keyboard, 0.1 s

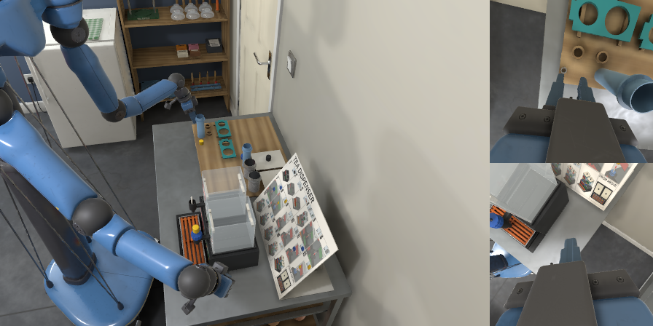R -26 994 538, 31 82 48, 84 0 -54, 0. L -212 1128 1462, 30 95 5, 21 -1 -98, 28. Base. Camera 1194, 2 70 72, 100 -3 0

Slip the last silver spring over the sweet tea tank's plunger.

L> d4 f6 w7
